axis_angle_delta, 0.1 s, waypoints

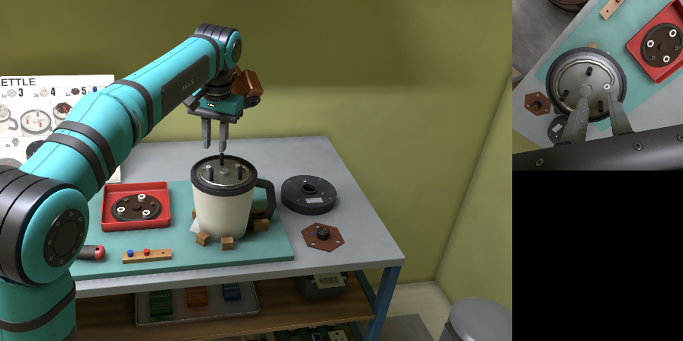R 404 -496 256, 0 0 -100, 81 59 0, 27. Base. Camera -412 10 811, 67 -51 -54, -57 -82 7

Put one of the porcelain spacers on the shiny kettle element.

position: 4.2 4.5 -0.2; rotation: 0.00 0.01 1.00 14.9
base: 0.0 0.0 0.0
